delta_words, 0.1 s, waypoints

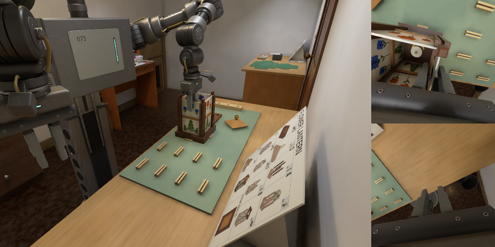R -250 226 305, 0 100 0, -69 0 -73, 22. L 23 342 814, 0 100 0, -48 0 -88, 22. Base. Camera 1312, 0 46 89, 100 1 0

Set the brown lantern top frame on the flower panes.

R right 0 ccw 1 L up 30 ccw 1 B500500499
